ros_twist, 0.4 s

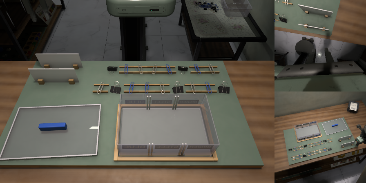R 427 -268 178, 0 0 -100, 26 -97 0, 30. Camera 1021 41 519, -64 0 -77, 0 100 0

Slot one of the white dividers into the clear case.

twist: {linear: {x: 0.037, y: 0.026, z: -0.021}, angular: {x: 0.00, y: 0.00, z: 0.71}}
gripper: {position: 0.022}
